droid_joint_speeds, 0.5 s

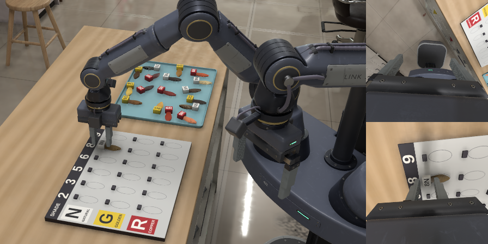R joints -5 43 -51 83 19 55 93, 478 -446 878, 0 0 -100, -68 73 0, 32. L joints -32 19 -5 78 -16 92 28, 432 109 1153, 0 0 -100, 0 -100 0, 110. Torso joints 493. Camera 952 540 1748, -49 -63 -59, -80 59 3

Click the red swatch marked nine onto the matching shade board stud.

[-0.10, -0.25, -0.04, 0.22, -0.18, -0.01, -0.26, 0.67, 0.00, 0.00, 0.00, 0.00, 0.00, 0.00, 0.00, 0.00, 0.000]
